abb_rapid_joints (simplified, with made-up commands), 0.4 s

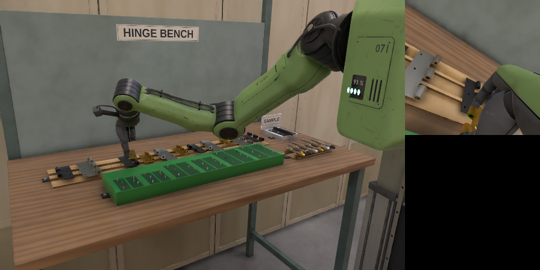R joints 25 41 84 -105 72, 481 -540 88, -5 -2 -100, 0 -100 2, 22, tips 15 21 124, 15 72 125, 6 45 63, -10 43 57. Torso joints 742. Base. Camera 550 419 431, -30 -91 -29, -95 31 2
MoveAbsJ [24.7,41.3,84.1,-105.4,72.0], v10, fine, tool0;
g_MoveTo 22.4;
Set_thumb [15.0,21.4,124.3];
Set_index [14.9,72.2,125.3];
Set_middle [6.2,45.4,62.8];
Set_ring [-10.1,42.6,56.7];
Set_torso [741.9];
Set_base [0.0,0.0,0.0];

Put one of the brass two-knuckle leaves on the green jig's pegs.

MoveAbsJ [23.3,41.1,86.1,-107.5,73.8], v30, fine, tool0;
g_MoveTo 7.5;
Set_thumb [17.7,49.5,115.8];
Set_index [18.9,44.0,116.3];
Set_middle [6.2,44.9,63.4];
Set_ring [-10.1,42.6,57.3];
